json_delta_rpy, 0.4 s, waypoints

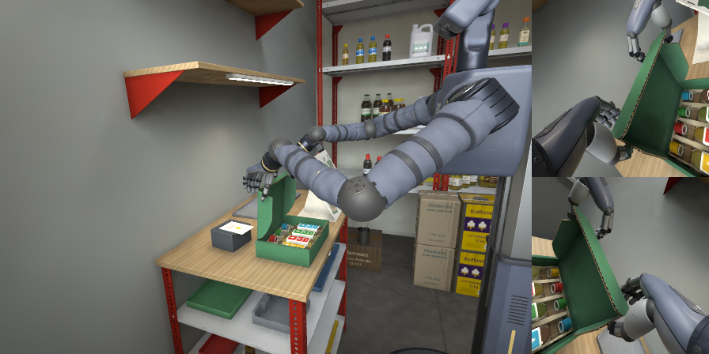R 643 -77 236, 26 -2 -97, 79 57 20, 44, tips 15 17 124, 21 77 125, 4 77 125, -13 77 122, -28 79 109. L 654 138 236, 26 -1 -96, -73 66 -20, 44, tips 15 -17 124, 21 -77 126, 4 -76 126, -12 -77 122, -27 -79 109. Base. Camera 247 995 536, 39 -89 -25, -92 -39 -5

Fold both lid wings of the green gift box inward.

{"right": {"position": {"x": -16.1, "y": 3.0, "z": -3.0}, "rotation": {"roll": 0.1, "pitch": -2.0, "yaw": 0.0}, "grip": 0.30, "thumb": {"thumb_x": 5.6, "thumb_y": 5.4, "thumb_z": -0.3}, "index": {"index_x": 0.0, "index_y": 0.1, "index_z": 0.2}, "middle": {"middle_x": 0.0, "middle_y": -0.2, "middle_z": 0.0}, "ring": {"ring_x": 0.0, "ring_y": -0.3, "ring_z": 0.2}, "little": {"little_x": 0.0, "little_y": -0.1, "little_z": 0.0}}, "left": {"position": {"x": -15.7, "y": -1.0, "z": -3.3}, "rotation": {"roll": 0.1, "pitch": -2.0, "yaw": 0.5}, "grip": 0.30, "thumb": {"thumb_x": 4.6, "thumb_y": -5.7, "thumb_z": -0.5}, "middle": {"middle_x": 0.0, "middle_y": 0.1, "middle_z": 0.0}, "ring": {"ring_x": 0.0, "ring_y": -0.4, "ring_z": 0.0}, "little": {"little_x": 0.2, "little_y": 0.7, "little_z": 0.0}}}
